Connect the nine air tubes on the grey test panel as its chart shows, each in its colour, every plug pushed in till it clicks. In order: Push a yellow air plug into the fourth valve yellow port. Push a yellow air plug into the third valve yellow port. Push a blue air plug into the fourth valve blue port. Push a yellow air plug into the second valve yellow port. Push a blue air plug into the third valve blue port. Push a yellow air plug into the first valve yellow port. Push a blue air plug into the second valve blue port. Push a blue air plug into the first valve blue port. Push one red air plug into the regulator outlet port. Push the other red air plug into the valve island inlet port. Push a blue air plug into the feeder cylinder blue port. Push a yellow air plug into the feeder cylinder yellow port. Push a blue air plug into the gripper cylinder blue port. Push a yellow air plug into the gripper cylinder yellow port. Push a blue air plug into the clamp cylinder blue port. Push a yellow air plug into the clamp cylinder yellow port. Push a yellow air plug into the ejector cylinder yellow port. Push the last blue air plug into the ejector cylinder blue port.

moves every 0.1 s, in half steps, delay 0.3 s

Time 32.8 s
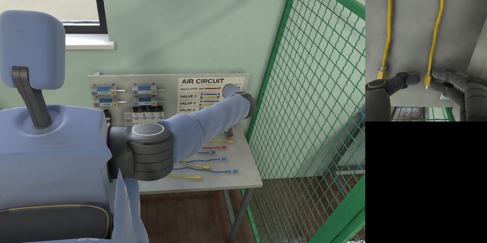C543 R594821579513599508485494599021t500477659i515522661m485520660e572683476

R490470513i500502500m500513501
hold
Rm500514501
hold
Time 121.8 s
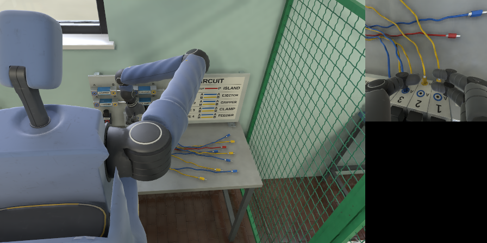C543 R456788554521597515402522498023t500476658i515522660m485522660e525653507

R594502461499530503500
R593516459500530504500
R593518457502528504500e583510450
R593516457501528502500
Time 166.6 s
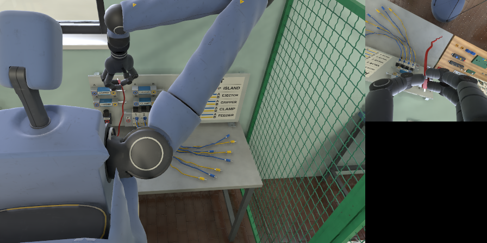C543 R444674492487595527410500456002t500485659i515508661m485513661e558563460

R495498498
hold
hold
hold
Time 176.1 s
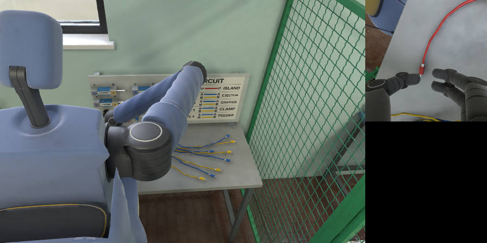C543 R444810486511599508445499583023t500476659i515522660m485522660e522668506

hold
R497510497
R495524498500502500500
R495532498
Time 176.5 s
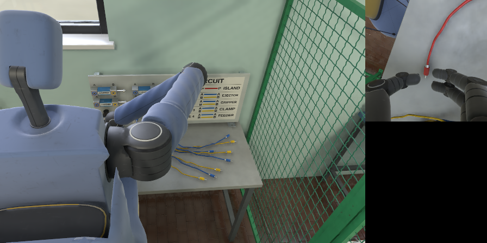C543 R445810485512599508448500585023t500476659i515522660m485522660e522669505

R494534500500502500500
R496530500
R498526496e514534488
R498522496e522538484
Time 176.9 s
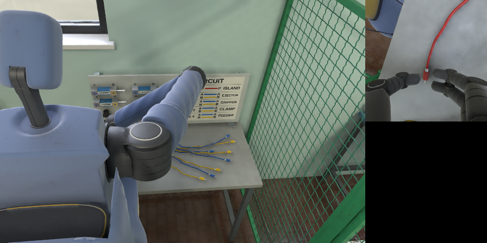C543 R444816485512599507449500586023t500476659i515522660m485522660e521673505

R498518496e520534485
R499510498
hold
R498502496500500500500i500501502
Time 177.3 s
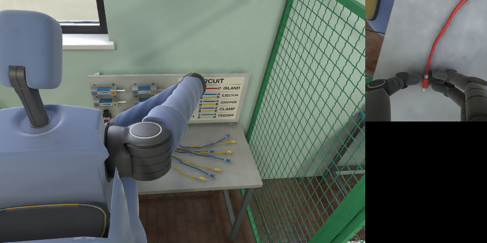C543 R444822485512599507449500586023t500476659i515522660m485522660e522680503

Ri500501503
Rt500504500i500498502m500496500
Rt500505500i500497502m500495500
R498500496i500497502m500495500
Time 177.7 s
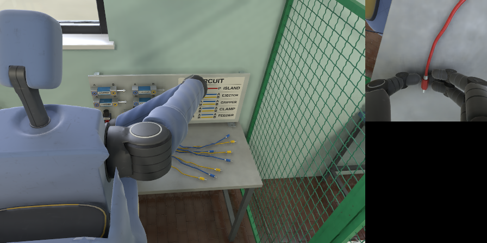C543 R444823485512599507449500586023t500476659i515521658m485522660e524683502

Rt500504500i500497502m500495500
Rt500503500i500497502m500495500
Rt500503500i500497501m500495500
Rt500499500i500496501m500498500
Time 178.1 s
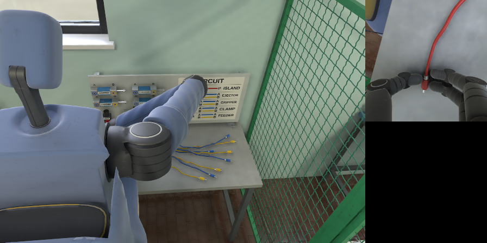C543 R444823485511599507449500586014t500481659i515518659m485518660e524683502

Rm500501500
Ri500496502
Ri500496501
hold
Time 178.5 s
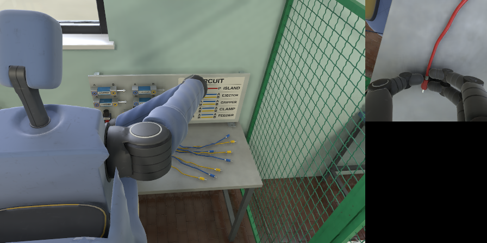C543 R444823485511599507449500586009t500482659i515514659m485514660e524682502

Ri500496501
Ri500496501
Ri500496501
Ri500496501
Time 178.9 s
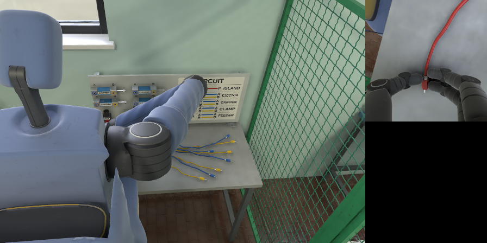C543 R444823485511599507449500586009t500481659i515511659m485515660e524682502

Ri500496501
Ri500496501
Rt500502499i500499500
Rt500505498i500499499m500497498
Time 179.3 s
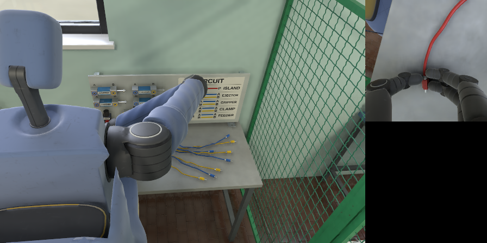C543 R444823485511599507449500586008t500481659i515507660m485516660e524682502

hold
R501488497
R501470497i500498500
R497446499t500504498i500497499m500496499
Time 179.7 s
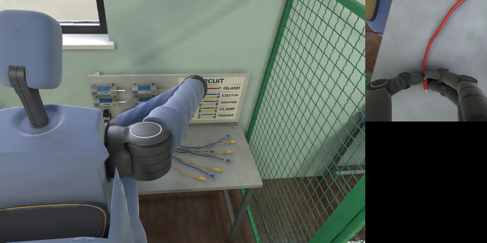C543 R444823485511599507449500586007t500482659i515507659m485515660e524682502

R498430501t500504498e508454510
R496424510497494497500t500505498i500496498m500496498e503446512
R493424520494488496500i500495498m500495498e503442512
R491436536489482494500t500506497i500495497e492446512
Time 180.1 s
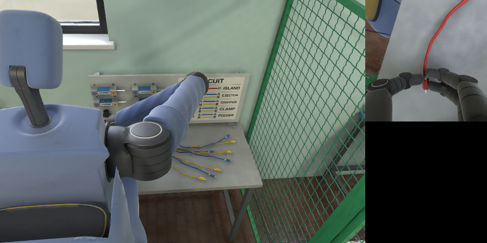C543 R444814485511599507449500586006t500483658i515508660m485515660e525679503

R489454552485474491500i500494497m500494497e476454514
R486470560485470489500t500507497e455446521
R487478562486468488500i500493496m500493497e436436524
R486480560488468488500t500507497e435446521
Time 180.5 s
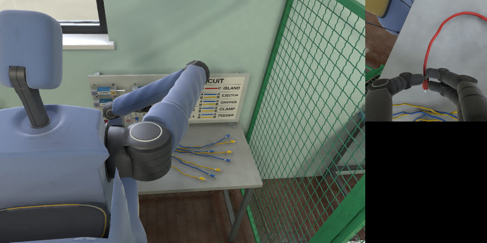C543 R443800491514599503440506580005t500484658i515507661m485515661e524666505

R485480558488468488500t500508496m500492496
R488480559488468488500i500492496
R489482557489468485500e423468513
R487482557491468484500t500509495i500491495m500491495
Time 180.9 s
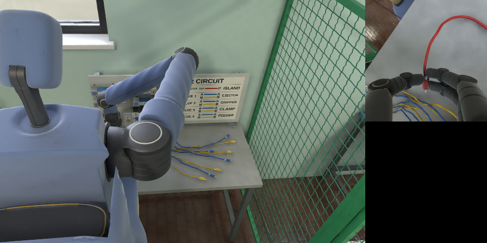C543 R440795505523597497423520561004t500484658i515507661m485515661e512654510

R485482558493468483500e402458510
R487484557496468484500e405460505
R486478560496468484500t500510495i500490494m500490495
R489480557495470483500
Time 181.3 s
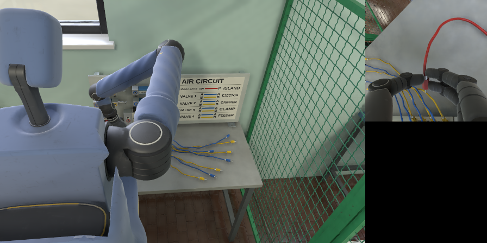C543 R438792518535594496414533538003t500485658i515507661m485515661e496647512

R488482555497468482500t500511494m500489494e412486496
R487490551499468483500t500512494i500489494m500488494e394472490
R487496547501468482500e397484487
R490518532501468482500t500513493i500488493m500487493
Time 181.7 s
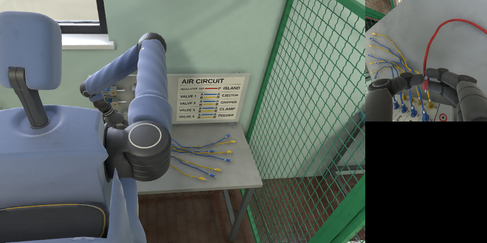C543 R436788532546589502412545515003t500485658i515507661m485515661e477641513

R494540522502468484500
R496550526504476488500t500514492i500487492m500486492e453562491
R495548539504488494500e472568494
R496534543e483552496
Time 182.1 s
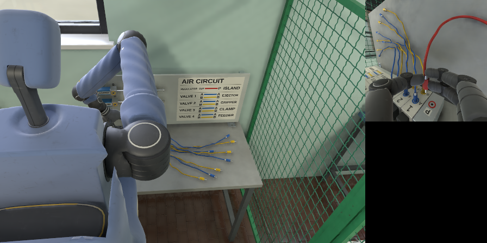C543 R434790542556582514418557494002t500485658i515506661m485514661e456638510

R494514537502498499500t500515491i500486491m500485492e487528495
R494500522e488514496
Rt500514492i500487492m500486492
Rt500513492i500488492
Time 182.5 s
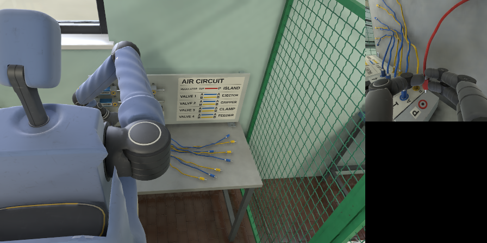C543 R433799551558579519422561488002t500485658i515506661m485515661e449649508

hold
R499498498
R498498510501504502500
R499496524503508501500
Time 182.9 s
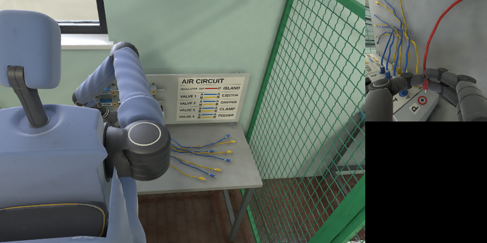C543 R432799553558579520422561487002t500485658i515506661m485514661e448650508

R499494529503510501500
R497496525502508499500
R496496521
R496496517
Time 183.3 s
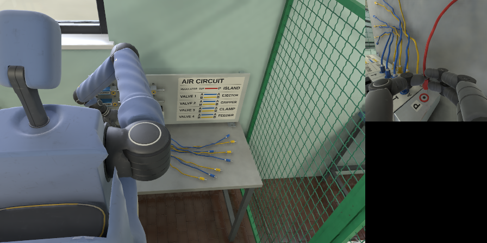C543 R432799556558579518421560491002t500485658i515506661m485514661e448651508

R498494512
Rt500515491i500486491m500486492
Rt500517490i500485490m500484491
Rt500518489i500484489m500482490
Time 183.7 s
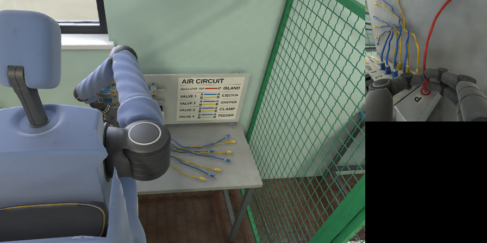C543 R432799561559579517421561494002t500485658i515506661m485514661e446654507

Rt500518488i500483489
R497496508
R496496517
R497498519
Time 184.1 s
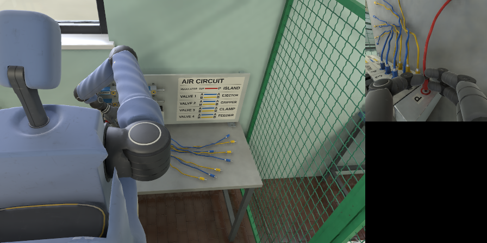C543 R432799561559579517421561494002t500486658i515506661m485514661e446654507

R496496521
R497496519
hold
hold
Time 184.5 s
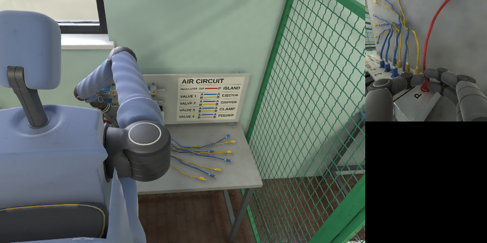C543 R432799563559579517421561494001t500486658i515505661m485514661e446655507

R499496507t500518489i500485490m500483490
R499496498t500510493i500494493m500490493
Rt500498498i500508498m500501497
R499496498t500492501i500513499m500507499
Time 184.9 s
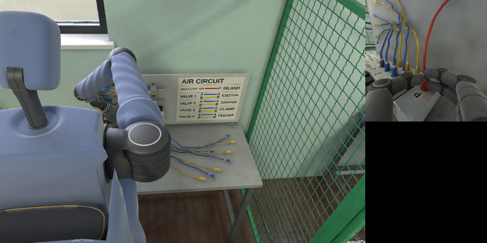C543 R432799563559579517421561494001t500486658i515505661m485514661e445656507

Rt500491501i500514499m500509499
Rt500492502
Rt500497500i500505500
Rm500501501
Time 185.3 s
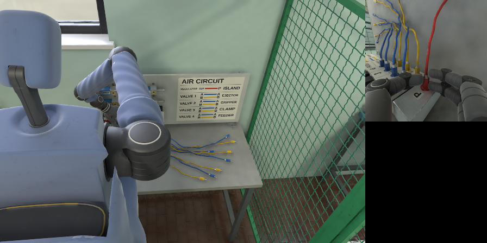C543 R432799564559579517421561494012t500481658i515515660m485517660e446655507

Rt500501500m500499501
hold
R494490492m500499500
R486478482
R482464473501502502500e494472500
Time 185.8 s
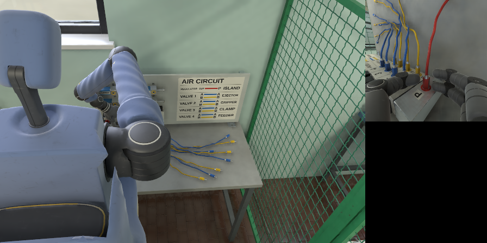C543 R432799564559579517421561494023t500476658i515522660m485523660e446655507

R485454469
R509450475499506503500
R549452488499512507500
R584464499498516512500
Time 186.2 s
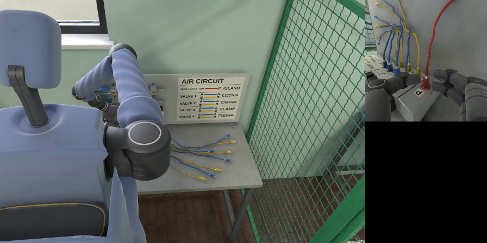C543 R430795560559579517420560494022t500477659i515522660m485522660e446650507

R601482503498516512500e613470516
R608494505498516512500e609484511
R606496504498518512500e615486506
R603494503501518513500e611488501
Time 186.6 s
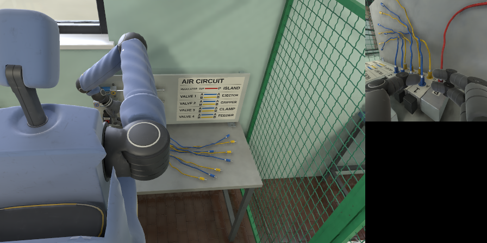C543 R439785557555582513417556500022t500477659i515522660m485522660e461639511

R603496503503516512500
R603496503503516512500
R605498502500516511500
R603500503502516510500e605502482
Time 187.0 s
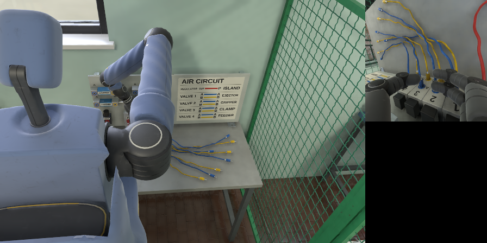C543 R463785559549587506413548511022t500477659i515522660m485522660e486634512

R603504503505516511500e597498479
R603508503505516511500
R602512501503516512500
R600516501505516511500e606530464
